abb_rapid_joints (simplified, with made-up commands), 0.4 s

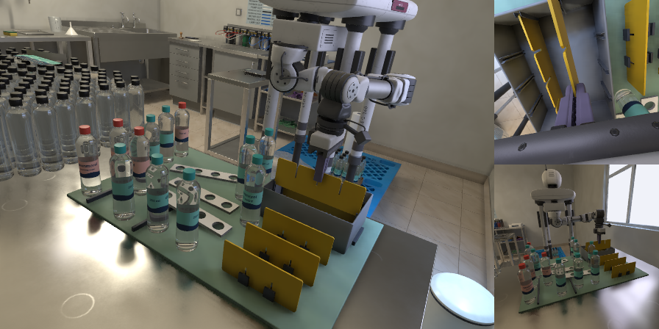R joints -109 93 83 114 -96 -95 74, 518 352 156, 0 0 -100, 98 19 0, 2. Torso joints 618. Base. Camera 1187 700 513, -67 -60 -43, -70 71 11
MoveAbsJ [-108.6,93.3,82.8,113.7,-95.9,-95.2,73.5], v10, fine, tool0;
g_MoveTo 2.4;
Set_torso [617.5];
Set_base [0.0,0.0,0.0];

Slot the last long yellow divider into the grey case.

MoveAbsJ [-109.0,90.9,88.1,114.6,-91.6,-91.3,73.5], v150, fine, tool0;
g_MoveTo 0.4;
Set_torso [614.3];
